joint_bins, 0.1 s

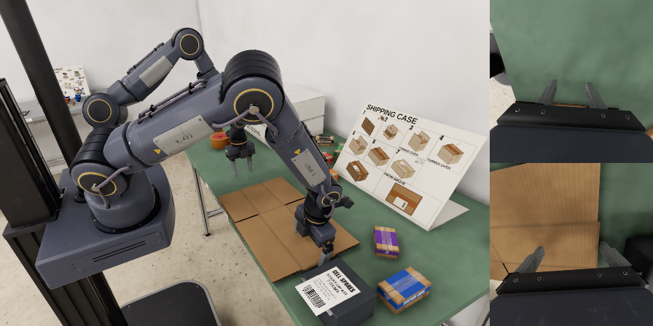R joints 25 56 2 88 -18 33 -9, 485 -311 30, 0 19 -98, -1 -98 -19, 110. L joints -14 63 -21 94 4 26 90, 489 156 37, -1 -5 -100, 100 -1 -1, 55. Torso joints 584. Base. Camera 131 -784 621, 32 82 -48, 91 -41 -9

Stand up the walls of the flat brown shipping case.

135 128 137 128 133 131 121 255 129 132 129 125 129 127 128 128 128 128 128 128
